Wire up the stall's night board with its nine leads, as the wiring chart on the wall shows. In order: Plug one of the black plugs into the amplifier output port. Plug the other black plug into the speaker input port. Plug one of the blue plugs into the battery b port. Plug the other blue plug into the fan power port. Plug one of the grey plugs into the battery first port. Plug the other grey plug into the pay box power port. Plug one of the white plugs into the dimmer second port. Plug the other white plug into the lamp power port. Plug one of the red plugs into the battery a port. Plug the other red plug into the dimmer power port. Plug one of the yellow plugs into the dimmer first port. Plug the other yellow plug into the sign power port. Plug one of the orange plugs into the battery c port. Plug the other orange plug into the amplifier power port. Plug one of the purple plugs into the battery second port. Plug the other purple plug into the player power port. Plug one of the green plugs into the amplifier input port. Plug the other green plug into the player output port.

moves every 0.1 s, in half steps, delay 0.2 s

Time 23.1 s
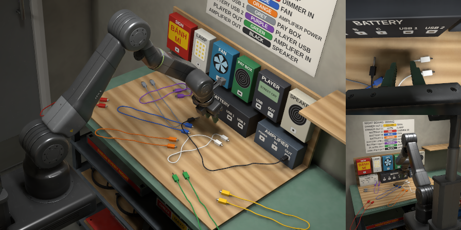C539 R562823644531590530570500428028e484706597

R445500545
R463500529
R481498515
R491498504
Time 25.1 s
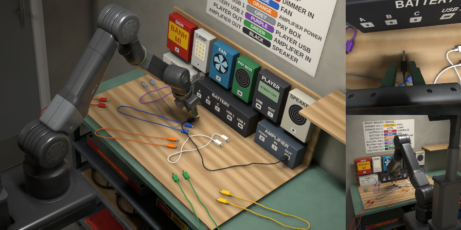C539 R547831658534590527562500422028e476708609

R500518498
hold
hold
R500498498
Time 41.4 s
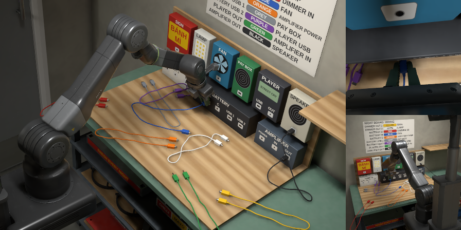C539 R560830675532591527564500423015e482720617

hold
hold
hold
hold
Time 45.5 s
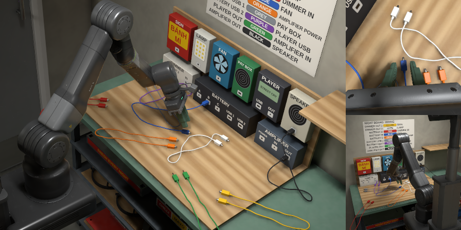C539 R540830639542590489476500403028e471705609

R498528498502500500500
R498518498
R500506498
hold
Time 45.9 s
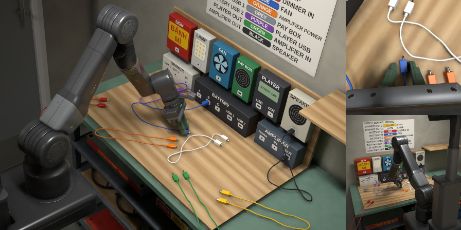C539 R540838639542590490476500403028e475710612

R500500498
hold
R500498498500500500472
hold
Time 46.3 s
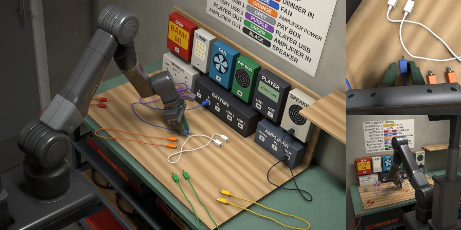C539 R540839639542590490476500403028e475711613

hold
hold
hold
hold
R498496498
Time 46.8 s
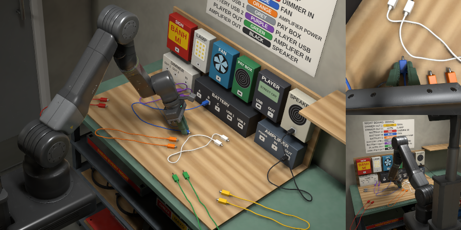C539 R540839639542590490476500403015e475711612

R500478500500498500500
R503454505500492500500
R509422523500478500500
R518402541500462500500
R526402560500444500500
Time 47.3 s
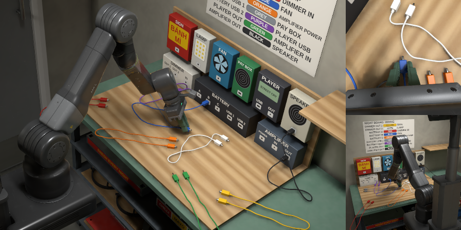C539 R541834639543590491479500402015e473708610

R533412574500430500500
R541426583500424500500
R547436588500426500500
R552454583500440500500
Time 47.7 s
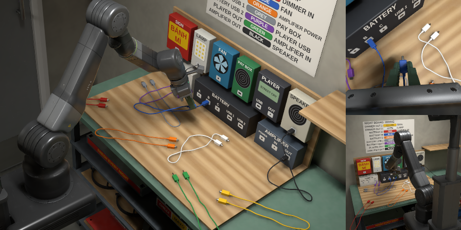C539 R546813652542590509519500402015e468700604

R551472572500456498500
R543490552502474498500
R529498530502490500500
R515498513
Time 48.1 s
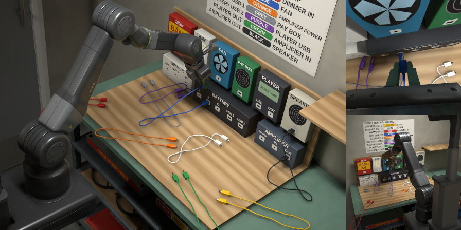C539 R558803671534590526561500420015e473704606

R505498503
hold
hold
R507498505498500500500
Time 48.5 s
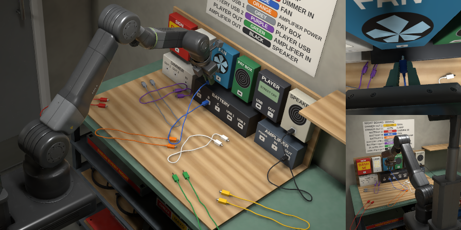C539 R562803675533590528564500423015e476708609

R517498513497500503500
R517500513
R512498509
R513496511
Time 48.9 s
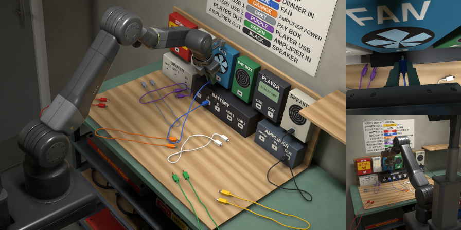C539 R564803677532591527564500423015e478710610

R518496514
R518498514
R518500514
R515500513
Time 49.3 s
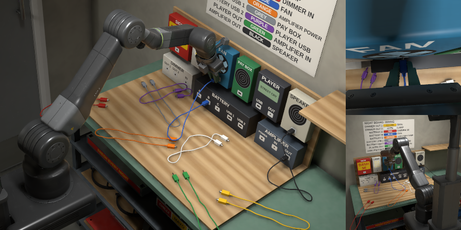C539 R567803679531591526564500423015e480714612

hold
R505498503
R500498498
R498498498
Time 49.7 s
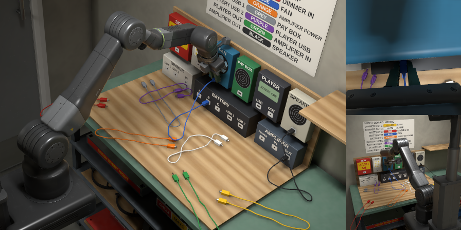C539 R568803680531592526564500423015e481716613

R498498498
hold
hold
R500498498500500500513
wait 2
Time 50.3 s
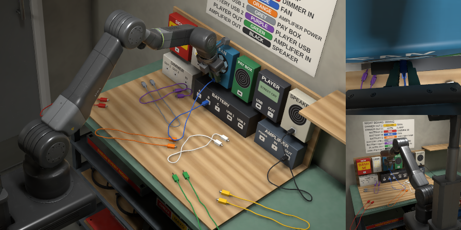C539 R568803680532591527564500423015e480715613

hold
hold
hold
R490492494500498500500
R478480484
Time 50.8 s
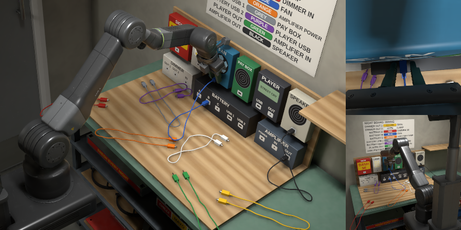C539 R568803680532591527564500423028e480715613

R451470474498492502500
R418472465495480505500
R392484469491466506500
R381504484488450509500
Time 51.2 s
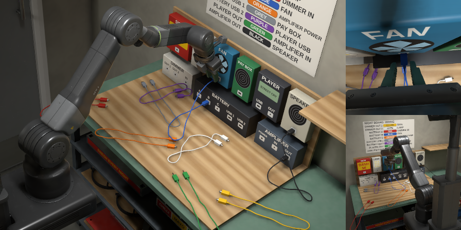C539 R563800677530591527566500425028e477709609

R382520506484438512500
R394526528480428511500
R400536537477426509500
R398554531477428505500
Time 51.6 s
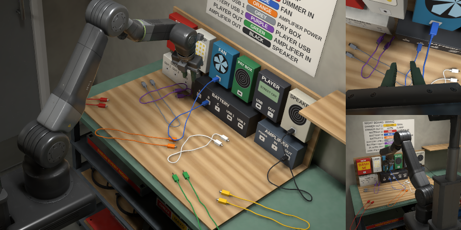C539 R538800674515595527588499453028e467700605

R398566519478432503500
R400570510482438500500
R407574507483444498500
R415576507485448495500
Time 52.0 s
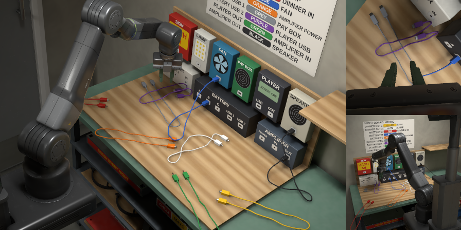C539 R516811681499599514600500507028e462704614

R433572505489458496500
R459564501493474497500
R479552499498488498500
R489544498500494500500
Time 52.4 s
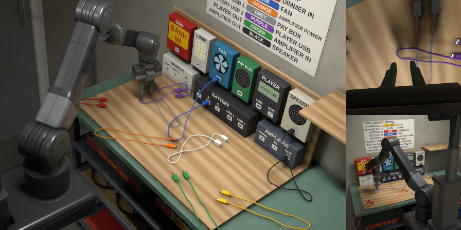C539 R497828683499600502590500544028e456710624

R496532499
R500522498500500500500
R500510498
hold
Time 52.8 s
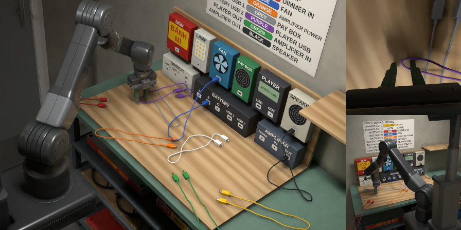C539 R494838683500600500586500550028e455715629

hold
hold
R502498498500500500472
hold
hold
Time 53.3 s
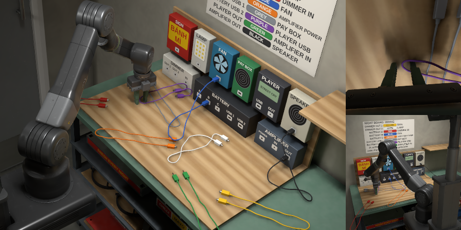C539 R494840683500600500587500550028e456716629

hold
hold
hold
R497490497
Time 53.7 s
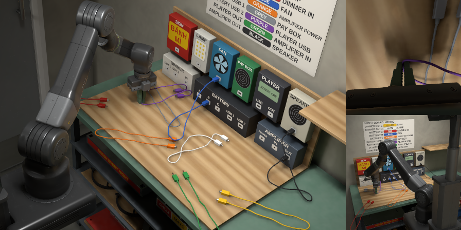C539 R495840683500600500587500550003e456716629

R497474495
R489452488
R479430480
R468420468500498500500
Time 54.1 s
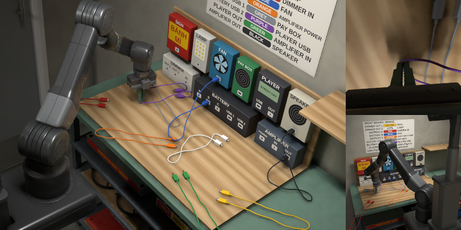C539 R494836682500600500587500550003e455714628

R460422460
R452428453
R450432450
R444440445498498500500
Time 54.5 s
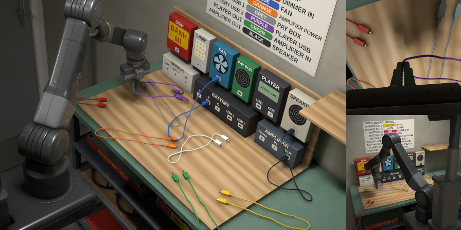C539 R486820675500600500586500551003e449702618

R438452442
R433466439498498498500
R430478436
R428492434498498498500
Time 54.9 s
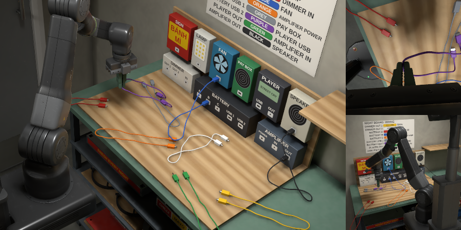C539 R473808664500600500586500552003e440690604

R428504434496498499500
R428514436496498499500
R431524438496498499500
R431530440496498499500
